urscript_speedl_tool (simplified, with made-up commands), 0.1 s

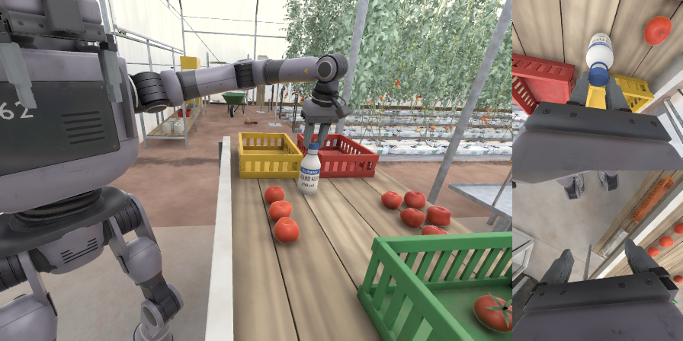R -260 46 349, 0 100 0, 63 0 78, 94. L 179 193 663, -2 98 22, -99 1 -14, 32. Camera 356, 2 40 91, 100 -4 0

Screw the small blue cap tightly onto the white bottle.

right: speedl(in_tool([0.000, 0.000, 0.000, 0.00, 0.00, 0.00]), a=5)
right: rq_move(0)
left: speedl(in_tool([0.015, -0.004, 0.007, -0.04, -0.32, 0.00]), a=5)
left: rq_move(255)
